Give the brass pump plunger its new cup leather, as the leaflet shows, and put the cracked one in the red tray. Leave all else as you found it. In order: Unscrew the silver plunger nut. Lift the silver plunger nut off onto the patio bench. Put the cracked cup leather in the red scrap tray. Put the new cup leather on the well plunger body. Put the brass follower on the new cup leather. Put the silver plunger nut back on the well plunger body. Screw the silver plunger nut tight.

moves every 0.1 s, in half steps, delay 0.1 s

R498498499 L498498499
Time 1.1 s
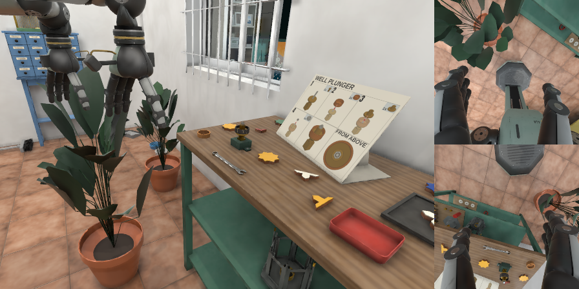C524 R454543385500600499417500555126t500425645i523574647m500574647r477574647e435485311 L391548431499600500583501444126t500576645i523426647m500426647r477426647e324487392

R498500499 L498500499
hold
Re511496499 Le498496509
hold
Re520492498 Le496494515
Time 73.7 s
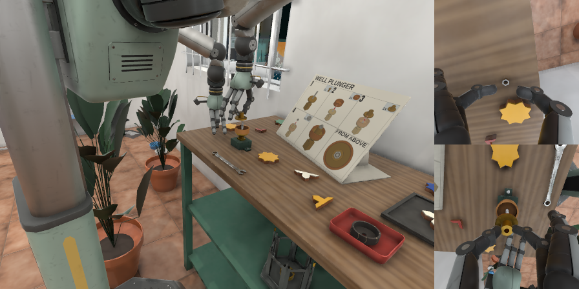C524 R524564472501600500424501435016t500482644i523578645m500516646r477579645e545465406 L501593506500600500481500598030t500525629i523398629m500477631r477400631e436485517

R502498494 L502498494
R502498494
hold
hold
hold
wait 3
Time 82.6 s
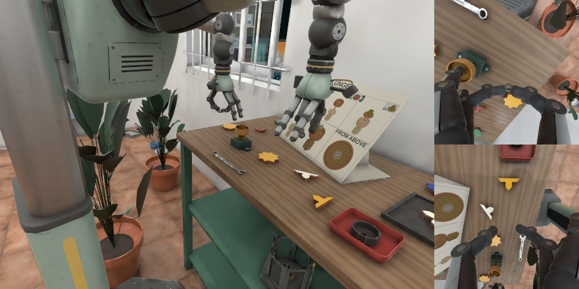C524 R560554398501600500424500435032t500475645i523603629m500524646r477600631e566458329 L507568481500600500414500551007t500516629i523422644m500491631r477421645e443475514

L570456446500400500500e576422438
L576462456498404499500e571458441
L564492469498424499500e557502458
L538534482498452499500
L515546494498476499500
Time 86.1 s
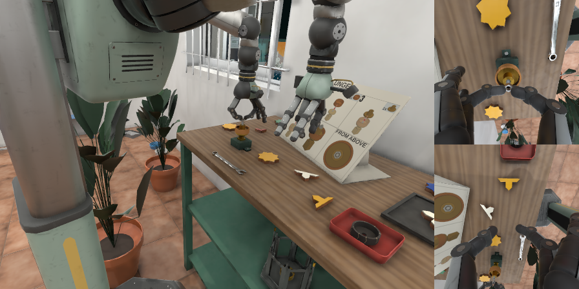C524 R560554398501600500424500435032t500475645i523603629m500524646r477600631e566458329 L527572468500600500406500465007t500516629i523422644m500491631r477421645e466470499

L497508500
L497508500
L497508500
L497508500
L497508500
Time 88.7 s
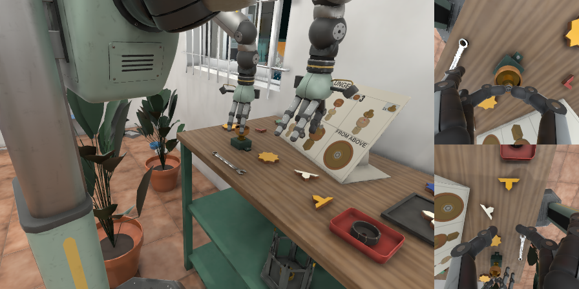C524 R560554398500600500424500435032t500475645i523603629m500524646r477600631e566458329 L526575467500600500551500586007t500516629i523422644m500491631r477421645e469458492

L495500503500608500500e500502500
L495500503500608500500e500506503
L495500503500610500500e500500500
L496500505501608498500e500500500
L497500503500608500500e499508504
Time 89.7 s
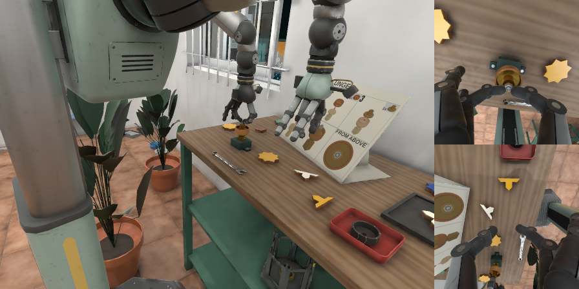C524 R560554398500600500424500435032t500475645i523603629m500524646r477600631e566458329 L526575469500600500551500414007t500516629i523422644m500491631r477421645e469458493

L502500501500606500500e505504497
L499498502501582498500
L499498502501554498500
L498500499500528500500
hold
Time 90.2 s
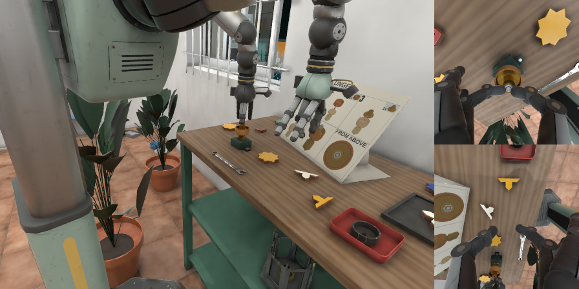C524 R560554398501600500424500435032t500475645i523603629m500524646r477600631e566458329 L527575469500600500478500402007t500516629i523422644m500491631r477421645e469457491

L497498500
L497498500498500499500
hold
Lt500495498m500506497r500501500
L497500497500498500500t500498499m500502499
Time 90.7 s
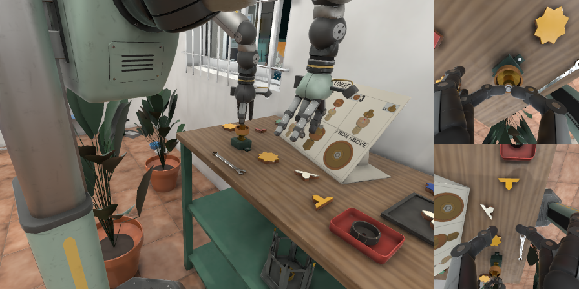C524 R560554398500600500424500435032t500475645i523603629m500524646r477600631e566458329 L527575469500600500477500403007t500516629i523422644m500491631r477421645e469457491

L497502495500494500500t500501500m500499500r500499500
L497504495500486500500r500499500
L497502497500474500500t500502500m500499500
L496502499500442500500t500502500m500499500
L494502501500410500500t500504500i500498499m500496500r500499499
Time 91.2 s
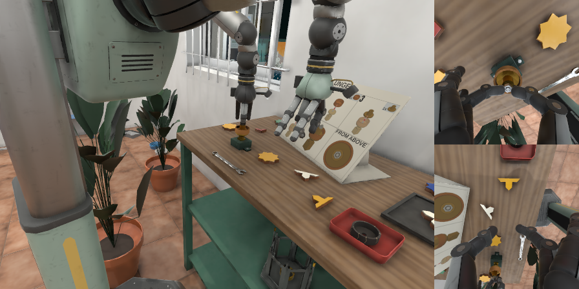C524 R560554398501600500424500435032t500475645i523603629m500524646r477600631e566458329 L527575469500600500494500400010t500517629i523422644m500490631r477421645e469458492

L494500501500396500500t500504500i500491496m500493500r500491495
L496498499500392500500t500502500i500484491m500493500r500484491
L496498499500392500500m500496500r500484490
L496500499500392500500t500498500i500488492m500499500r500487491
L497500500500392500500i500491494m500501500r500491493e499528507
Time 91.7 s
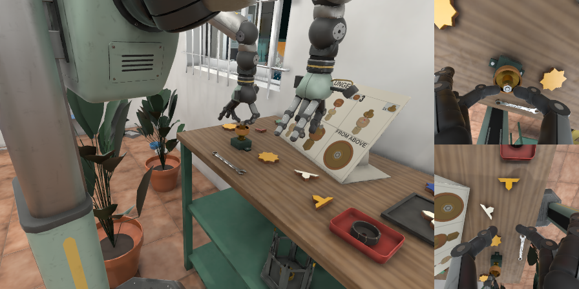C524 R560554398500600500424500435032t500475645i523603629m500524646r477600631e566458329 L526575468500600500581500441020t500520629i523407637m500482631r477406636e467466497

L497498500500394500500i500493494
L497498497500392500500i500496496r500497497
L497500497500392500500i500498498
L497500500500392500500i500498498e503516500
L497498500500392500500r500499499e503500497
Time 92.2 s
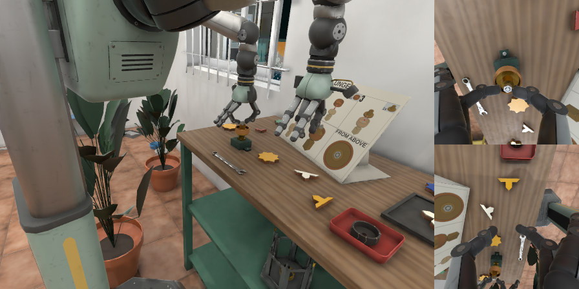C524 R560554398500600500424500435032t500475645i523603629m500524646r477600631e566457329 L526576468500600500592500539017t500518629i523401633m500483631r477398630e466474500

L498496499500394500500e504496495
L498498499500394500500e501502498
L498498499500392500500i500497498e505502497
L497500500500392500500e505506497
L499500502500392500500i500496496e501498498
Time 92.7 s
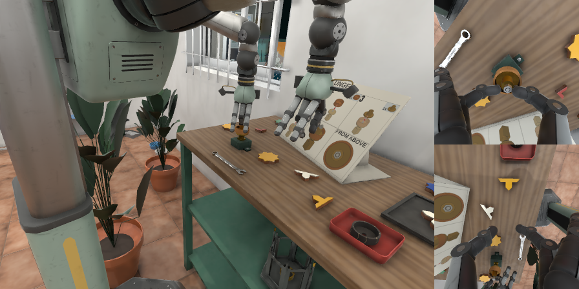C524 R560554398501600500424500435032t500475645i523603629m500524646r477600631e566457329 L527575468500600500514500599017t500518629i523401633m500483631r477398629e466474499

L497500500500392500500i500497497e501500498
L497496500500392500500e503496497
L497498500500390500500e500500500
L497500500500392500500e500502500
L497498500500394500500e503506500
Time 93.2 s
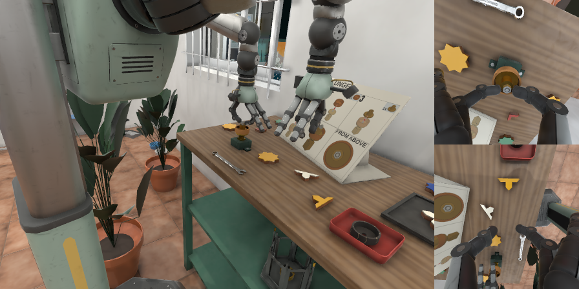C524 R560554398500600500424500435032t500475645i523603629m500524646r477600631e566458329 L527576468500600500422500563017t500518629i523398629m500483631r477398629e466474499

L499498502500390500500e503502500
L497500500500398500500e500498500
L497498500500420500500
L497496500500446500500
L497498500501472498500
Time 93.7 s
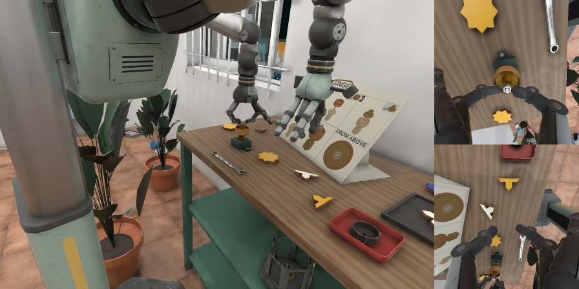C524 R560554398500600500424500435032t500475645i523603629m500524646r477600631e566458329 L527575468500600500402500479017t500518629i523398629m500483631r477398629e466474499

hold
hold
L496498499500504500500t500498500m500502500
L496498499500506500500t500495500m500505500
L497498500498506499500
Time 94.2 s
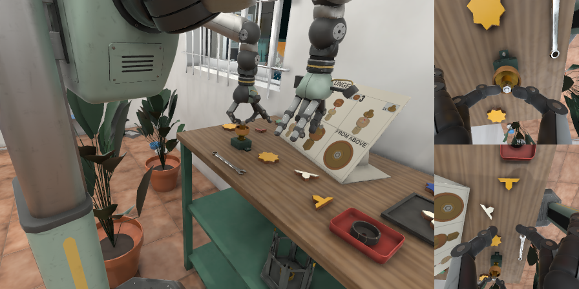C524 R560554398500600500424500435032t500475645i523603629m500524646r477600631e566458329 L527575468500600501404500473015t500517629i523398629m500484631r477398629e466475500

L497498500498508499500t500496500m500505500
L496498502500514500500t500501500m500501500
L497498500500526500500t500496497i500502502m500509495r500502502
L497500500500558500500t500491493i500506505m500516489r500504503e508480491
L497500500500590500500t500493495i500506505m500513492r500506505
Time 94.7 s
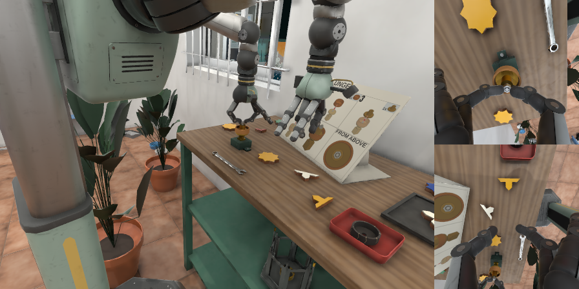C524 R560554398500600500424500435032t500475645i523603629m500524646r477600631e566458329 L527575468500600500400500492008t500514629i523399630m500488630r477399630e466475500

L496498499500604500500t500491495i500506505m500514492r500506505
L497498497500608500500i500506505m500515491r500505504
L497498497500606500500t500490495i500507505m500516491r500506505e510472485
L496498499500608500500t500489494i500505503m500517490r500507504
L496498499500608500500i500503502m500518489r500507504
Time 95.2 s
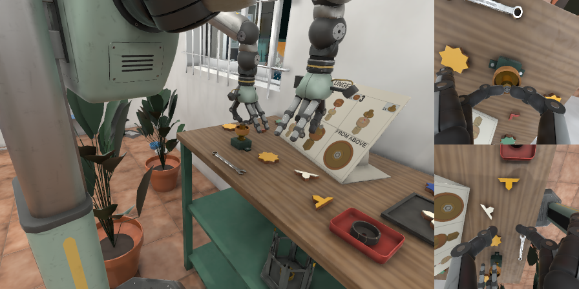C524 R560554398501600500424500435032t500475645i523603629m500524646r477600631e566458329 L527575468500600500439500579007t500514629i523409638m500489630r477407637e467467497

L496500499500606500500t500488493i500505503m500519488r500507504e508472483
L496500499498606499500t500489493i500506504m500518488r500506503
L496500499500608500500t500490494m500517490r500506503
L496500499500608500500i500504502m500516490r500506503e506490489
L497500500500608500500t500491495i500502501m500515491e501502498
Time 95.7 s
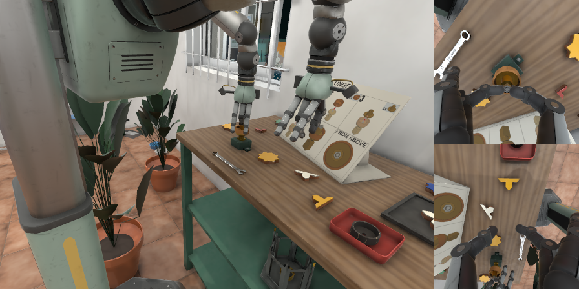C524 R560554398501600500424500435032t500475645i523603629m500524646r477600631e566458329 L526575468500600500535500594007t500514629i523415642m500489631r477417642e469459492

L496500502500608500500m500514491r500504502
L496500499500608500500t500492495i500502501e499500502
L496500499500608500500m500514492e501514506
L497500500498606499500t500492496m500513492r500501501e500508503
L497500503498608499500i500502501e500506503
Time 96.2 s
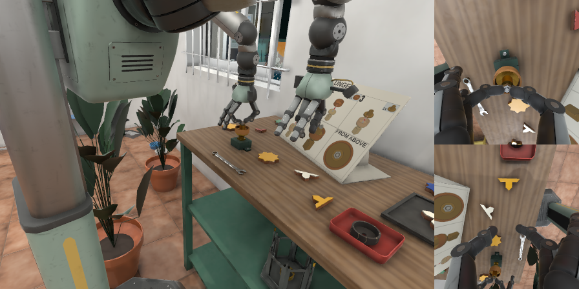C524 R560554398501600500424500435032t500475645i523603629m500524646r477600631e566458329 L526575468500600500598500518007t500514629i523418644m500489631r477422644e469459492

L496500502501608498500e501500498
L497500500501606498500e501500498
L497500500500608500500e503506500
L497500500500606500500e504504498
L497500500500606500500e503506500
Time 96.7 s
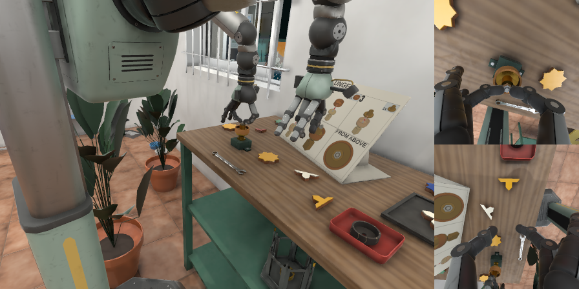C524 R560554398501600500424500435032t500475645i523603629m500524646r477600631e566458329 L526575468500600500566500425007t500514629i523420644m500489631r477422645e469459492

L497500500500608500500e504506498
L497500500500604500500e504506498
L497500500500580500500
L497500500500554500500
L497500500501530498500
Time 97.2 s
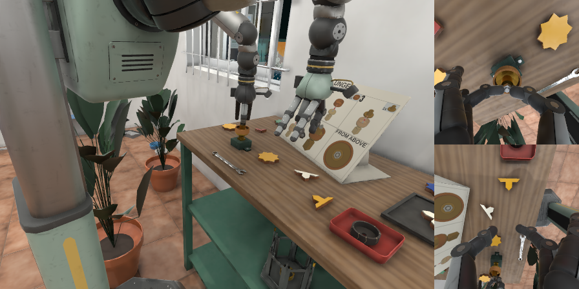C524 R560554398501600500424500435032t500475645i523603629m500524646r477600631e566458329 L527575468500600500484500401007t500514629i523420644m500489631r477422645e469459492

hold
hold
L497500500500496500500t500494497m500510494
L497500500500492500500t500498499m500504498
L496500499500486500500t500501500m500499500
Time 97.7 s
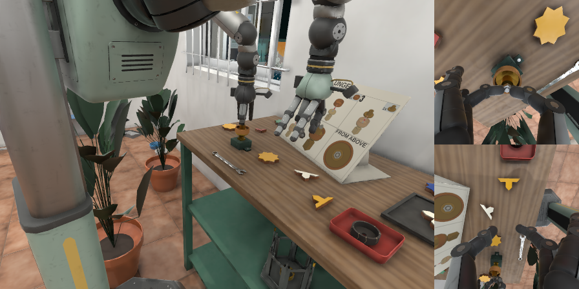C524 R560554398501600500424500435032t500475645i523603629m500524646r477600631e566457329 L527575468500600500478500403007t500514629i523420644m500489631r477422645e470458491

L496500499500474500500
L497500500500440500500t500502500m500499500
L497500500498408499500m500499500
L494500501498396499500t500504500m500497500
L494500501500392500500t500505500m500495500
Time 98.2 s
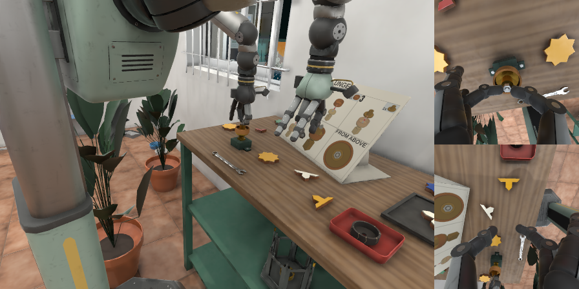C524 R560554398500600500424500435032t500475645i523603629m500524646r477600631e566458329 L526575468500600500531500405011t500516629i523420645m500487631r477422645e468462494

L497500500500392500500m500496500
L497498497500392500500t500501500i500496498m500498500r500495498
L497498497500392500500i500488493r500486492
L497498500500392500500t500499500i500483489r500485491e498522506
L497500500500392500500i500485489r500487491
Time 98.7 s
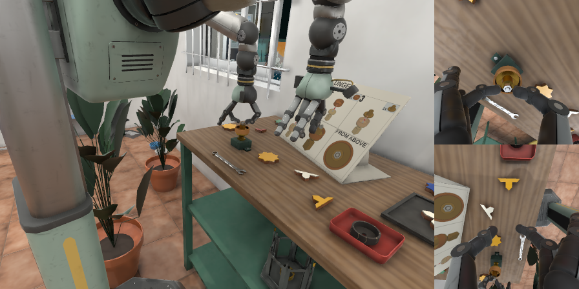C524 R560554398500600500424500435032t500475645i523603629m500524646r477600631e566458329 L526576468500600500598500478018t500519629i523412641m500483631r477414641e466470499

L497498497500394500500i500490492r500489492
L497500497500392500500i500494495r500491494e504514498
L497500500500394500500i500496497r500494495e503504497
L498498499500390500500r500496497e503496497
L497498500500390500500i500499499
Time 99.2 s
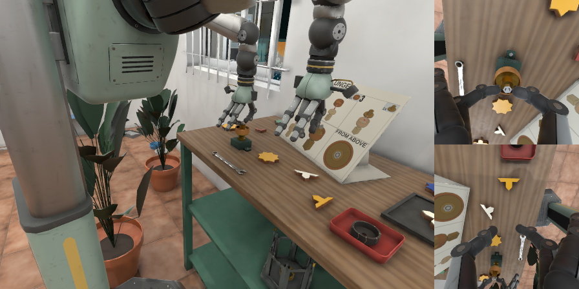C524 R560554398500600500424500435032t500475645i523603629m500524646r477600631e566458329 L526576468500600500569500573018t500519629i523398630m500483631r477399631e466474500

L498496499500394500500e507500495
L497500500500392500500e507502495
L500498500500392500500i500497497e503492497
L497500500500392500500
L499496502500394500500e503498497
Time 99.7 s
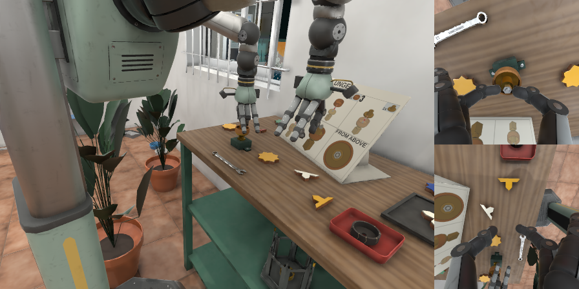C524 R560554398500600500424500435032t500475645i523603629m500524646r477600631e566458329 L527576468500600500473500596018t500519629i523400631m500483631r477397629e466474499

L497498500500392500500
L497498500500392500500i500497497e501496498
L497500500498392499500
L499498502501392498500e499500502
L496500502500398500500e503498497
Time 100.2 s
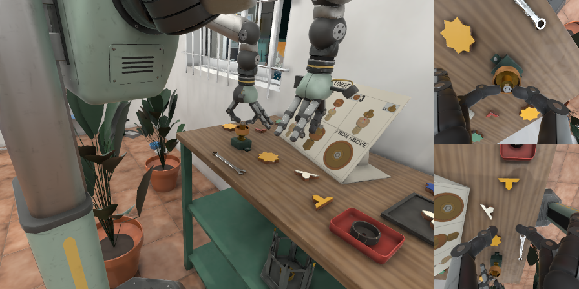C524 R560554398500600500424500435032t500475645i523603629m500524646r477600631e566458329 L527576468500600500404500527018t500519629i523399631m500483631r477397629e466475499

L497498500500418500500
L497498500500446500500
L497498500500472500500
hold
hold
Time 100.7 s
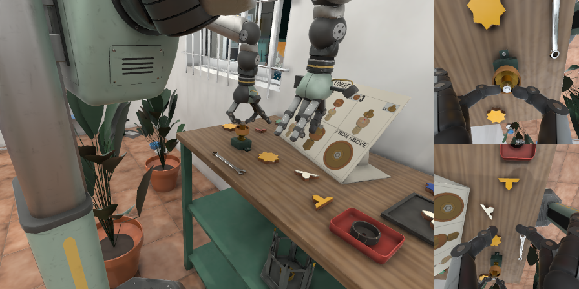C524 R560554398501600500424500435032t500475645i523603629m500524646r477600631e566458329 L527576468500600500404500472018t500519629i523400631m500483631r477397629e466476500

hold
L497498500498504499500t500497500i500498498m500504500
L497498500498506499500t500495500m500505500
L497498500500506500500m500505500
L497498500500508500500t500496500m500505500
L497498500501514498500t500501500m500501500
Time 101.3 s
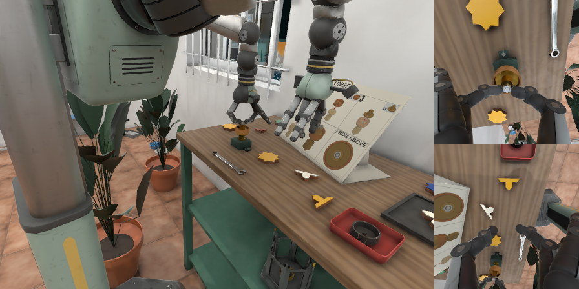C524 R560554398501600500424500435032t500475645i523603629m500524646r477600631e566458329 L527576468500600500403500475010t500515629i523400632m500487631r477397629e466476500

L497498500501526498500t500499498i500498498m500505497r500501501
L497500500500558500500t500498498i500499499r500502502
L496500499500590500500t500497498i500500499m500506497r500503503e510480488
L497500497500604500500m500505498
L496500499500608500500i500499499r500502502
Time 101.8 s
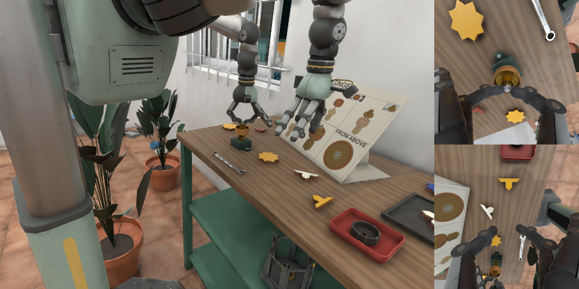C524 R560554398500600500424500435032t500475645i523603629m500524646r477600631e566458329 L527575468500600500402500519009t500515628i523402633m500489630r477399631e466473499

L496500499500608500500t500496499m500506497e509472486
L496500499500608500500i500498498m500507496r500502502
L496500499500608500500t500495498i500498499m500508496
L496500499500606500500m500509496r500502502e509472482
L496500499500606500500t500494498i500499499m500510495
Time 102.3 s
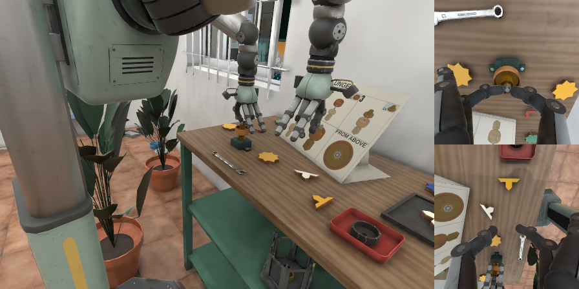C524 R560554398500600500424500435032t500475645i523603629m500524646r477600631e566458329 L527575468500600500466500594008t500515628i523405636m500489630r477402633e468465496

L496500499500608500500t500494497m500511494r500502502
L494500501500608500500t500493497i500503502m500512494e505490491
L494500501500608500500t500493496i500504503m500512493r500502501
L496500502500606500500t500492496i500505503m500513492e501500498
L496500502500606500500i500505503m500514492r500503502e499508504
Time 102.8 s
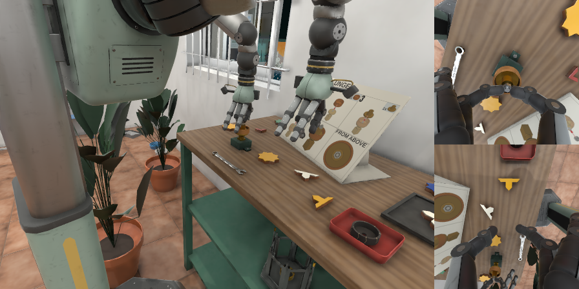C524 R560554398500600500424500435032t500475645i523603629m500524646r477600631e566458329 L526576468500600500563500578008t500515628i523406636m500489631r477405636e469459492

L496500502500606500500t500491495i500504503m500515491r500506504e499502502
L496500502500606500500i500506503r500507504e499502502
L497500500500608500500t500490495i500505503m500516490r500506504e500500500
L497500500500608500500t500490494m500517489r500506503e504504498
L496500502500606500500t500489494i500505503r500506503e502506501
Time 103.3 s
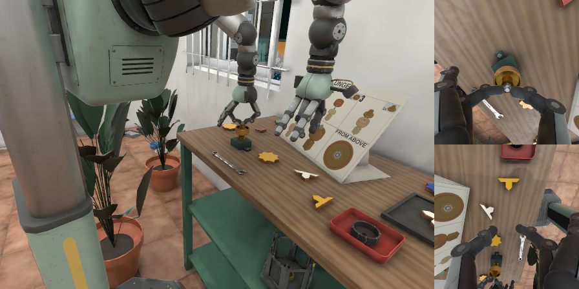C524 R560554398501600500424500435032t500475645i523603629m500524646r477600631e566458329 L526576468500600500599500487008t500515629i523415641m500489631r477413640e469459492

L497500503500606500500e501500498
L499500502500608500500t500490494r500505503e501500498
L499500502501608498500r500504502e501500498
L499500502501606498500m500516490e503506500
L499500502500602500500t500490495i500501500r500502501
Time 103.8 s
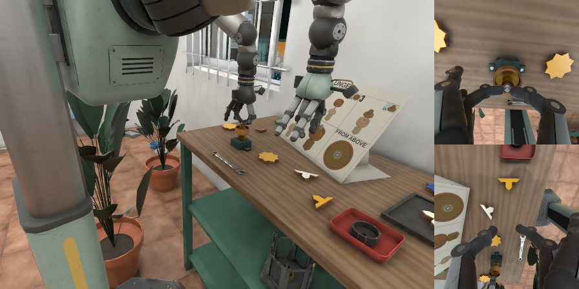C524 R560554398501600500424500435032t500475645i523603629m500524646r477600631e566458329 L526576468500600500549500413008t500514629i523419644m500489631r477419644e469459492

L497500500500582500500
L498500499500554500500
L497500500500528500500t500491495i500502501
L497500500
hold
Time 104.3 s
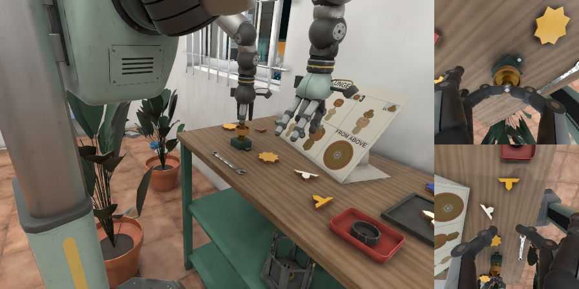C524 R560554398500600500424500435032t500475645i523603629m500524646r477600631e566458329 L526576469500600500477500403008t500514629i523421644m500489631r477422645e470456490

hold
L497500500500496500500t500495498m500508496
L497500500500492500500t500500499i500499500m500501500
L497500500500486500500t500501500m500499500
L497500500498474499500
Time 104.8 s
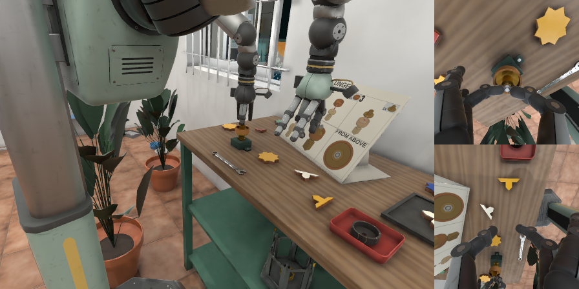C524 R560554398501600500424500435032t500475645i523603629m500524646r477600631e566458329 L527576469500600500480500402008t500515628i523421645m500489631r477422645e470457490

L497500500498440499500t500502500m500498500
L496500499500408500500t500502500m500498500
L496500499500396500500t500504500m500496500
L497498500500394500500
L496498499500392500500t500502500i500496498m500497500r500495498
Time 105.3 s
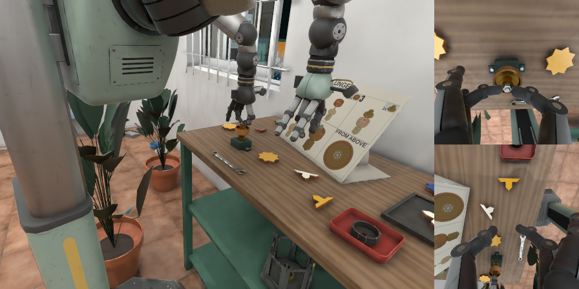C524 R560554398500600500424500435032t500475645i523603629m500524646r477600631e566458329 L526576468500600500550500414014t500517628i523421645m500485631r477422645e468462494

L496498499500392500500i500489494r500486492e497526510
L496500499500392500500i500487493r500483490
L498498499500394500500t500500501i500489493r500484489
L496500499500392500500i500492494r500489492
L497500500500390500500i500495496
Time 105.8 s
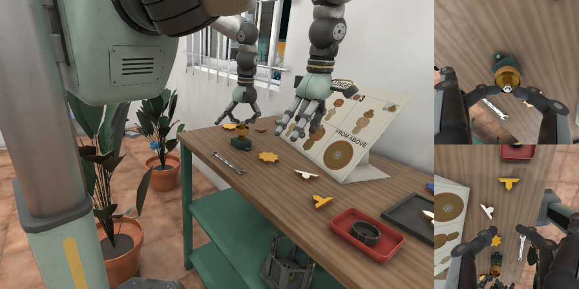C524 R560554398501600500424500435032t500475645i523603629m500524646r477600631e566458329 L526576468500600500600500498018t500519629i523408638m500483631r477403634e466470498

L498498499500390500500i500495496
L498498499500394500500i500495496r500496496e505506497
L497500497500394500500i500490491r500497497e504496495
L498498499500394500500r500497497e503494497
L497498500500392500500r500496496
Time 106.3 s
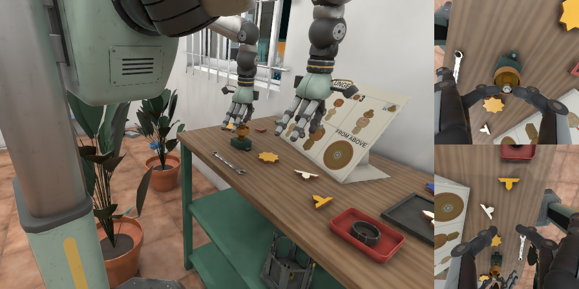C524 R560554398500600500424500435032t500475645i523603629m500524646r477600631e566458329 L526576468500600500553500585018t500519629i523403634m500483631r477400632e466474499

L499496502500392500500i500495496e507500495
L497502500500392500500i500498498e503498497
L500498500500392500500i500497497e503494497
L496498499500392500500i500496496
L499496502500392500500i500497498e504506498
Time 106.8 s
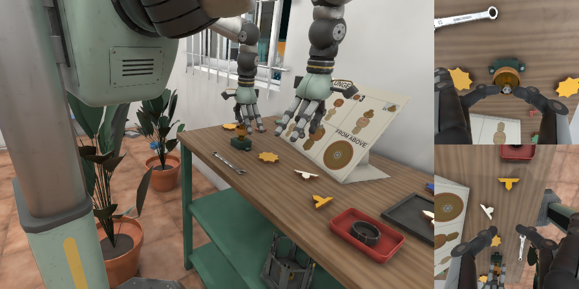C524 R560554398501600500424500435032t500475645i523603629m500524646r477600631e566459329 L527576468500600500454500589018t500519629i523402633m500483631r477400632e466474499

L497502500498394499500e501500498
L499498502501392498500i500496497e501496498
L496498499500392500500e500502500
L497496500498396499500e501500498
L497498500500420500500e501494498
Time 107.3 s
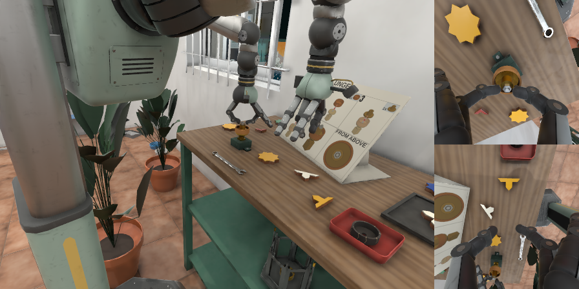C524 R560554398501600500424500435032t500475645i523603629m500524646r477600631e566458329 L527576468500600500400500506018t500519629i523398630m500483631r477400632e466475499

L497498500500446500500
L497500500500472500500
hold
hold
hold
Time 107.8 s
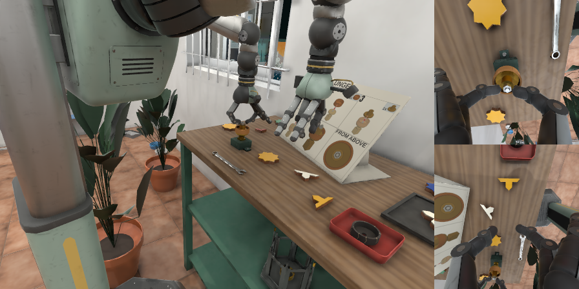C524 R560554398500600500424500435032t500475645i523603629m500524646r477600631e566458329 L527576468500600500404500471018t500519629i523399630m500483631r477400632e466475499

L497498500500480500500t500496500m500504500r500497497
L497498500500462500500t500495500m500505500
Lt500495500m500506500
L496498502500498500500t500496500m500505500r500497497
L497498500500512500500t500499498i500499499m500504497
